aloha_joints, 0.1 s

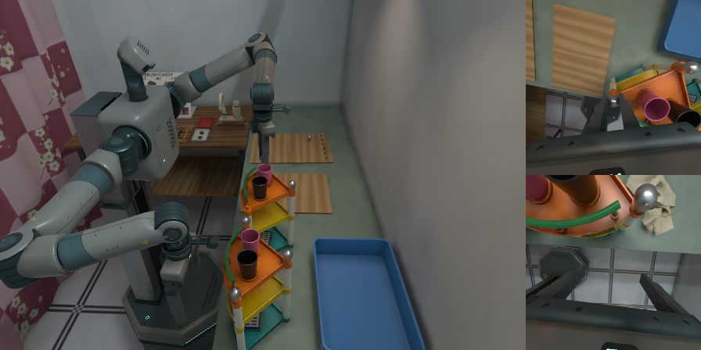R joints 83 96 -73 117 95 -99 22, 384 -580 256, 0 0 -100, 0 -100 0, 128. L joints 117 15 -103 106 114 -78 111, 506 -12 321, 0 0 -100, 43 -90 0, 26. Torso joints 754. Base. Camera 668 -1091 1031, -12 80 -59, 99 14 -2
[2.048, 0.263, -1.793, 1.856, 1.992, -1.366, 1.938, 0.20, 1.451, 1.670, -1.266, 2.037, 1.663, -1.731, 0.377, 1.00, 0.754, 0.000, 0.000, 0.000]

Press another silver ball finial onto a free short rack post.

[2.037, 0.258, -1.822, 1.870, 1.973, -1.332, 1.947, 0.00, 1.451, 1.670, -1.265, 2.037, 1.664, -1.732, 0.377, 1.00, 0.753, 0.000, 0.000, 0.000]
